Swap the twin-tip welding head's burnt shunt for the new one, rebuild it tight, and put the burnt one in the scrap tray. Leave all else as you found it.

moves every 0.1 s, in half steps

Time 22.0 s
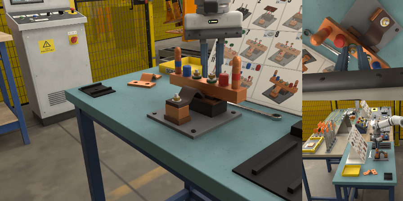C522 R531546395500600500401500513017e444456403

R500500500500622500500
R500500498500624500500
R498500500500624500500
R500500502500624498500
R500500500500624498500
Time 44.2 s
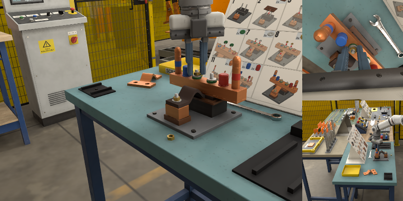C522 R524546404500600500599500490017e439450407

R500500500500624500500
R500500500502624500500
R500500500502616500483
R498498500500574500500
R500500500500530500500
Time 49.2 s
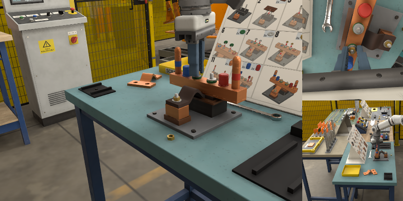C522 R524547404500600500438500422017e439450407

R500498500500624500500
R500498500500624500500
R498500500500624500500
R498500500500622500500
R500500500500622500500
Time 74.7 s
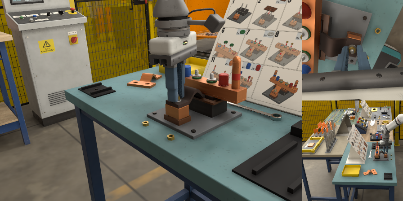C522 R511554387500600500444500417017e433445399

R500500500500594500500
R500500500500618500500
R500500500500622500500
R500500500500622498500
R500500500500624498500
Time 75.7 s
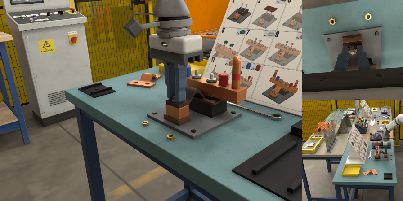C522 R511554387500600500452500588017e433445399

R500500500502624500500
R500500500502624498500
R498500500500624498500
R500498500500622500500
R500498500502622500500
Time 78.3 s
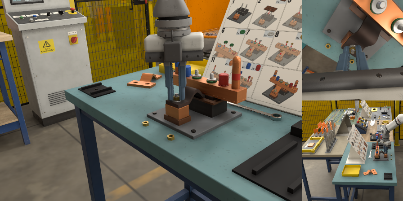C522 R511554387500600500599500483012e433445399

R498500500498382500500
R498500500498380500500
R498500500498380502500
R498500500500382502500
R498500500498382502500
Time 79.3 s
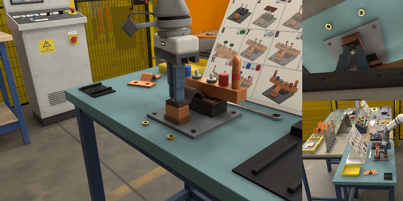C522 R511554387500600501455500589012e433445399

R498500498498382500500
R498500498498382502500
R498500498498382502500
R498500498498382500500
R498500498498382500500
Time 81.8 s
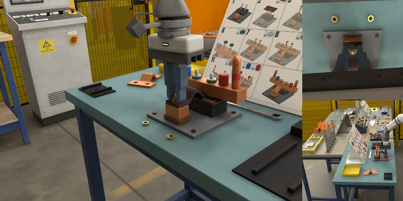C522 R511554387500600500434500576017e433445399

R500498500500624500500
R500498500500624500500
R500500500500624500500
R498500500502622500500
R500500500502622500500
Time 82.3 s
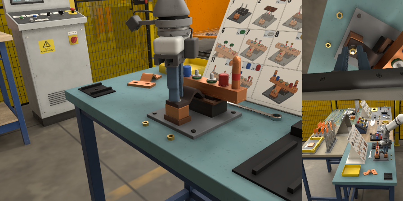C522 R511554387500600500546500589017e433445399

R500500500500624500500
R500498500500624500500
R500500500500624498500
R500500500500624498500
R500500500500622500500
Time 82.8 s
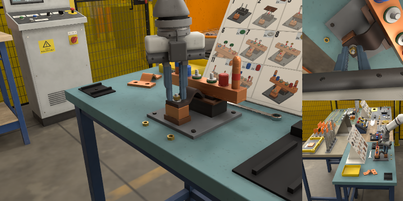C522 R511554387500600500600500499017e433445399

R500498500502622500500
R500500498502624498500
R498500500500616498483
R500500500500574500500
R500498500500530500500
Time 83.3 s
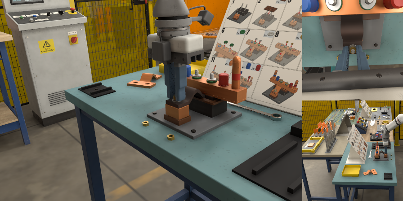C522 R511554387500600500565500424014e433445399

hold
hold
hold
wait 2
R500498500500452500500
R500498500500404500500
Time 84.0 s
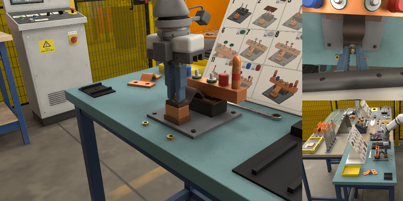C522 R511554387500600500578500438012e433445399

R500498500500378500500
R500498500498376500500
R498498500498376500500
R498498500498378500500
R498498500498378502500
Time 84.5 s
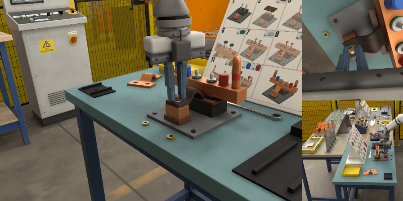C522 R511554387501600500592499540012e433445399

R498498500498376502500
R498498500498376502500
R498498500500376502500
R498498500500376500500
R498498500498376500500
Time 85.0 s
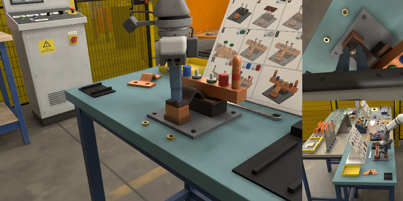C522 R511554387500600500506500600012e433445399

R498498500498378500500
R498498498498378502500
R498498498498376502500
R498498498498376500500
R498498498498376500500
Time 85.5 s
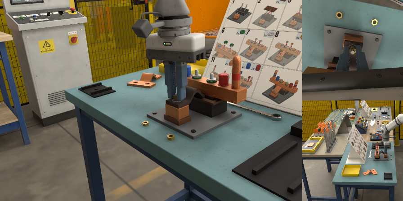C522 R511554387500600500414500552012e433445399

R498498498498378500500
R498498498498378500500
R498498498498376500500
R498498498498376502500
R500498498498376502500
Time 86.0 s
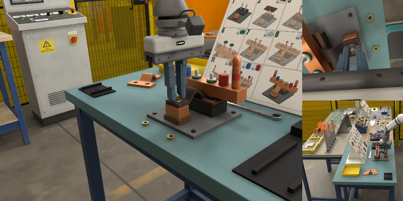C522 R511554387500600500409500458012e433445399

R500498498498376500500
R500498498500384500510
R500498498500426500505
R500498498500470500500
hold
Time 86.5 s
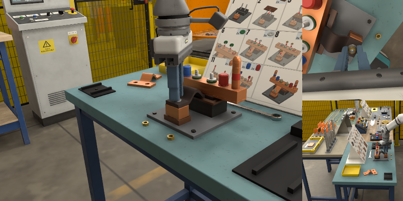C522 R511554387500600500465500406017e433445399

R500500500500508500500
R500500500500550500500
R500500500500594500500
R500500500500618500500
R500500500500622500500
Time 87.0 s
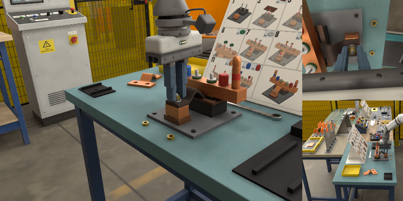C522 R511554387500600500415500447017e433445399

R498500500500624500500
R498500500500624500500
R500500500500624500500
R500500500500622500500
R500500500500622498500
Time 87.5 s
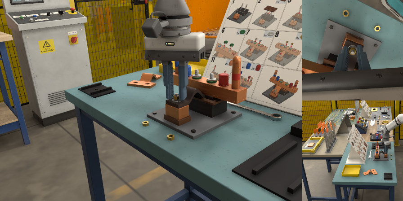C522 R511554387500600500409500541017e433445399

R500498500500624498500
R500498500502624500500
R500500500502624500500
R500500500500624500500
R500500500500624500500
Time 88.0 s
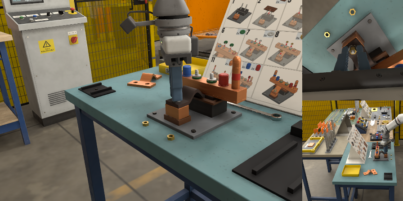C522 R511554387500600500505500600017e433445399

R500500500502622500500
R500500500502622500500
R500498500500624500500
R500498500500624500500
R498500500500624498500
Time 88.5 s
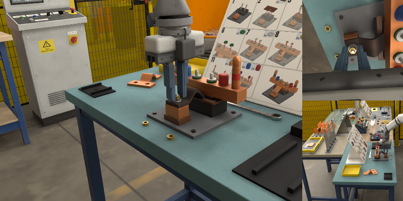C522 R511554387500600500586500551017e433445399

R498500500500622498500
R500500500500622500500
R502500500502624500500
R500500500502624500500
R498498500500616498483
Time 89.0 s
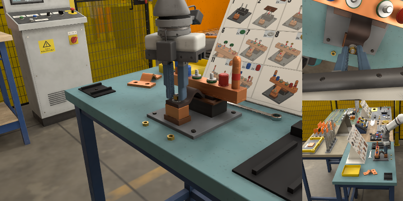C522 R511554387500600500579501439017e433445399

R500498500500574500500
R500500500500530500500
hold
hold
hold
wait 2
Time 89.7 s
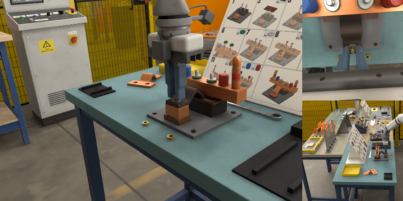C522 R511554387500600500563500423012e433445399

R500500500500452500500
R500500500500404500500
R500500500498378500500
R500500500498376500500
R498500500500376500500
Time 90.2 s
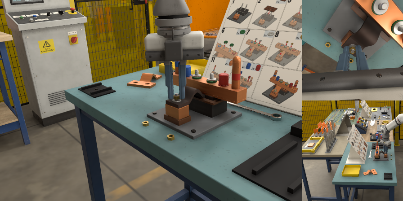C522 R511554387500600500600500498012e433445399

R498500500500378500500
R498500500498378500500
R498500500498376502500
R498500500498376502500
R498500500498376502500
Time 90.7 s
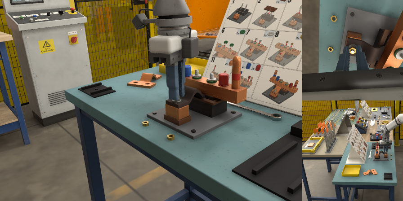C522 R511554387500600500557500582012e433445399

R498500500498376502500
R498500500498376502500
R498500500500378502500
R498500498500378502500
R498500498498376500500
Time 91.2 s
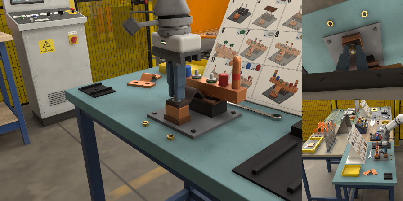C522 R511554387500600501444500583012e433445399

R498500498498376500500
R498500498498376500500
R498500498498378500500
R498500498498378500500
R498500498498376500500
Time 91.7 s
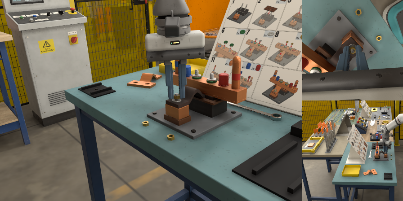C522 R511553387500600500401500489012e433445399

R498500498498376500500
R500500498498376500500
R500500498498376500500
R500500498498384500510
R500500498498426500505
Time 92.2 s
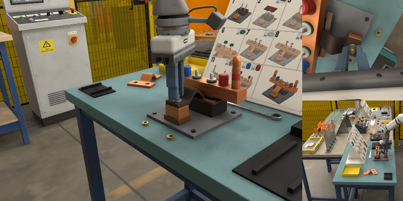C522 R511553387500600500453500412015e433445399

R500500500498470500500
hold
R500500500500508500500
R500500498502550500500
R500500500502594500500
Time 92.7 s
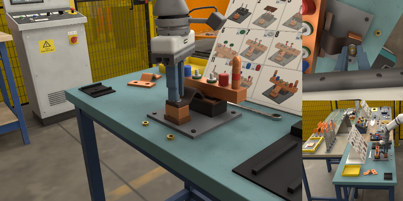C522 R511554387500600500453500412017e433445399

R500498500500618500500
R500498500500622500500
R500500500500624500500
R500500500500624500500
R500500500500624500500
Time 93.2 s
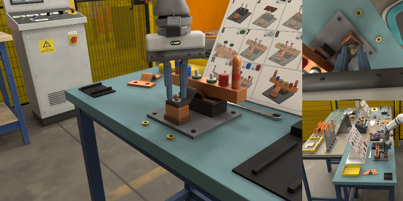C522 R511554387500600500400500509017e433445399

R498500500500624500500
R498500500502624498500
R500500500502622498500
R500498500500622500500
R500500500500624500500
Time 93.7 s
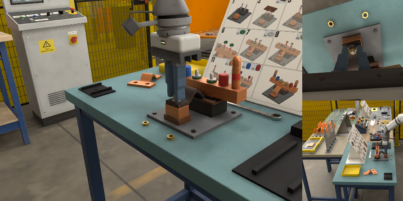C522 R511553387500600500462500593017e433445399

R500500500500624500500
R500500500502624500500
R500498500502622500500
R500500500500622500500
R500500500500624500500
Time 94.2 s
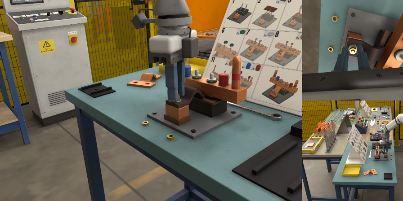C522 R511554387500600500565500576017e433445399

R500500500500624498500
R500500500502624498500
R498498500502624500500
R500500500502624500500
R500500500500622500500
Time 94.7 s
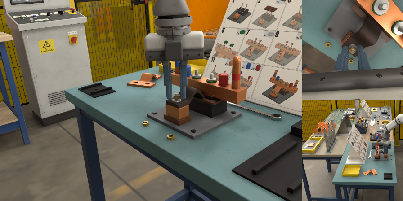C522 R511554387500600500597500477017e433445399

R500500500500622500500
R500498500500616500483
R500500500500576500500
hold
hold
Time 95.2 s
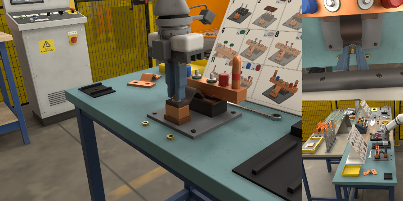C522 R511554387500600500563500422012e433445399

R500500500500500500500
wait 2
R500500500500454500500
R500498500500408500500
R498498500500384500500
R498498500500384500500
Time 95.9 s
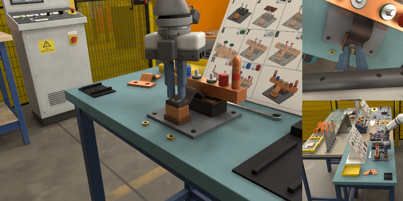C522 R511554387500600500593500463012e433445399

R498498500500384500500
R498498500500384500500
R498498500498384500500
R498498500498384500500
R498498500498384502500
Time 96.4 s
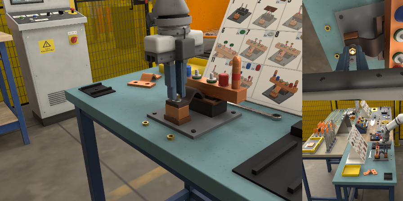C522 R511553387501600500579500561012e433445399

R498498500498382502500
R498498500498382502500
R498498500500384502500
R498498500500384502500
R498498498498384500500
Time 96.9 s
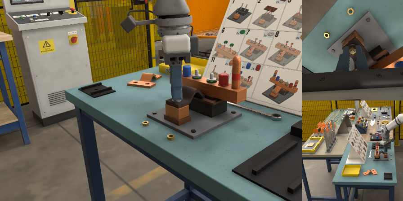C522 R511553387500600500489500599012e433445399

R498498498498384500500
R498498498498384500500
R498498498498382500500
R498498498498382500500
R498498498498384500500
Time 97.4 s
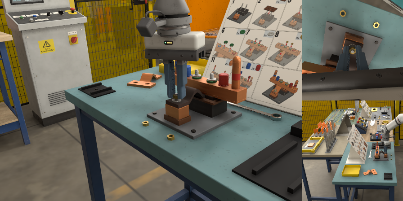C522 R511553387500600501409500541012e433445399

R498496498498384500500
R498496498498384500500
R498496498498384500500
R498496498498384500500
R500498500498390500500
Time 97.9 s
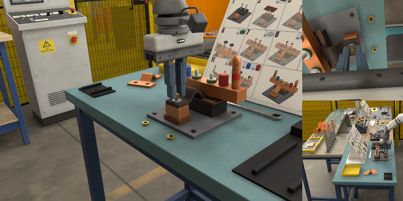C522 R511553387500600500418500443012e433445399

R500496500500428500500
R500492500
R500492498500496500500
hold
R500500500
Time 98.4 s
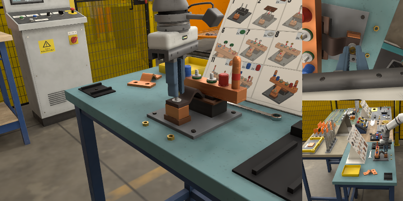C522 R511552387500600500440500420012e432444399

hold
R500496500
R498482500500506500500
R495468497500518500500
R481470485500556500500
R466484473500592500500
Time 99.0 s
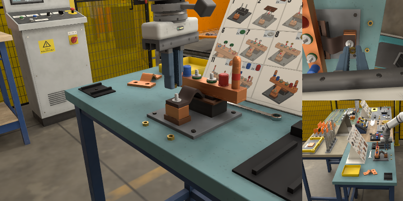C522 R508547385500600500421500439012e430442399

R459512470500614500500
R464536473500618500500
R473556480500618500500
R480562485500618500500
R486564490500618500500
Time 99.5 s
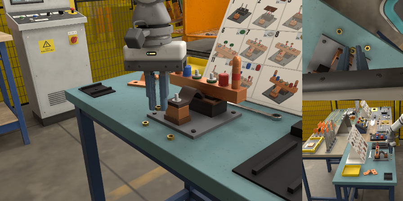C522 R501558379500600500407500537012e429442396

R493562495500612500500
R498554498500584500500
R498542500500550498500
R498522500500522498500
R500508500
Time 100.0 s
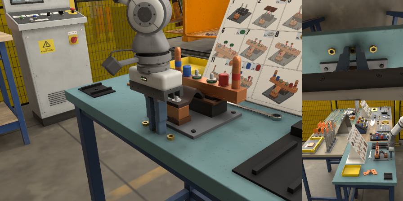C522 R500568379500600500439500579012e433446394

hold
hold
R500502500500500500510
R500502500500500500509
hold
R500500500
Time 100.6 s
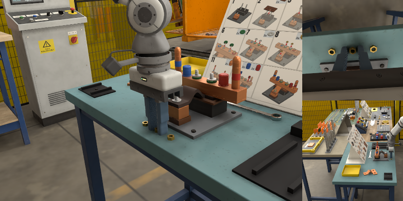C522 R500569379500600500439500579021e434446394

R500488500
R502470500
R507442505500498500507
R516420512
R530416522
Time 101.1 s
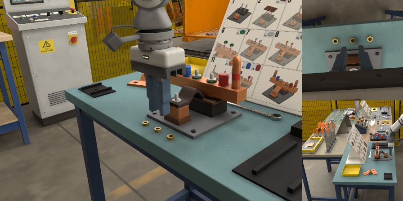C522 R502558380500600500439500579022e430443396

R546430534
R546462536
R534494527
R518512513
hold
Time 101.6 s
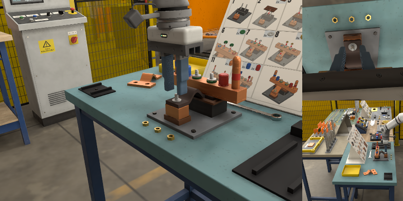C522 R511551387500600500438500579028e432444400

hold
hold
R500500500
R500506500
R500516500
R500522500
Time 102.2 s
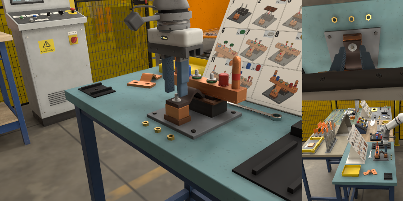C522 R511552387500600500438500579028e432444399

R502518502
R500510502
R500506500
R500506498
R500506500
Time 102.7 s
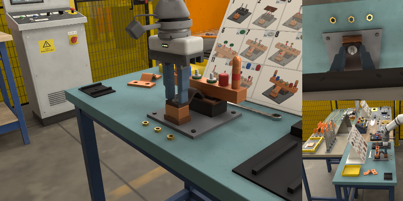C522 R511555387500600500438500579028e434446399

R500506500
R500504500502500500472
hold
R500504500500502500500
R500504500
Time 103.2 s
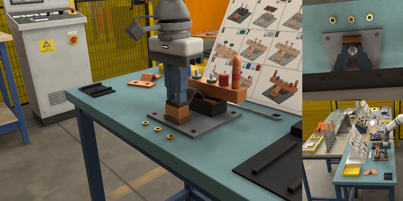C522 R511555387500600501438499579019e434446399

hold
hold
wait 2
R500490500
R500476500
R500464500
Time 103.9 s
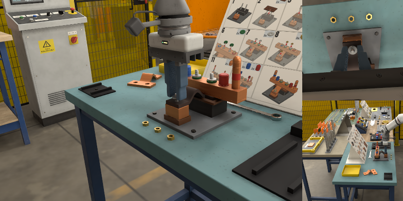C522 R511552387500600500439500579018e433445399

R503464495
R519474477
R538488456
R555508435
R564524426
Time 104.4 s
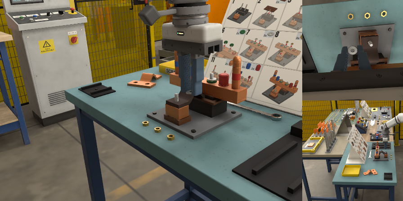C522 R519549377500600500439499579018e436448396

R562542426
R555558433
R541570451
R526574472
R512560488
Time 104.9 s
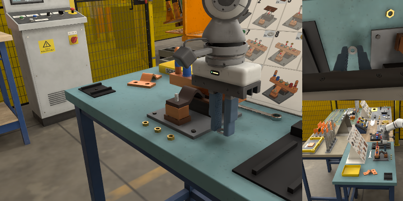C522 R530565365499600500439499579018e448466387

R503542495
R500520498
hold
hold
R500504500500500500510
R500504500500500500508
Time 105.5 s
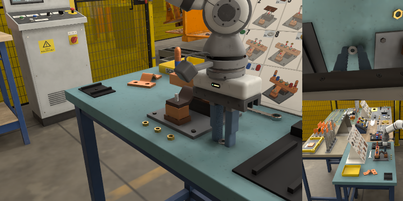C522 R530569364500600500439500579019e450469387

hold
hold
R498492502500494500500
R498474502500486500500
R495444507500466500500
